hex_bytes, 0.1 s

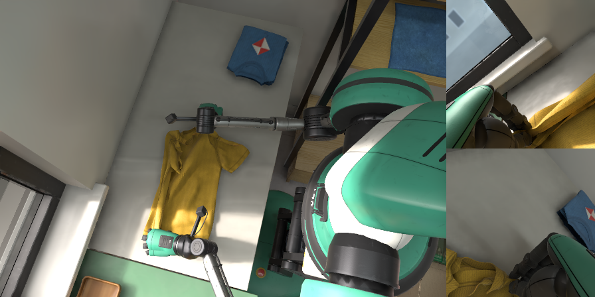R -59 1136 476, 0 98 -17, 5 17 98, 0, tips 16 38 125, 22 52 126, 4 49 126, -12 47 121, -28 49 109. L -216 1172 114, -37 93 6, 92 37 -15, 0, tips 15 -38 125, 22 -52 126, 6 -51 126, -13 -47 122, -27 -49 110. Base. Camera 1199, 0 94 33, 100 0 0

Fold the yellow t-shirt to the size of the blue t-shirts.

7F880E7FD80F80581DFFF800800800800800800800800800800800800800800800800800800800800800FFF800800800800800800800800800800800800800800800800800800
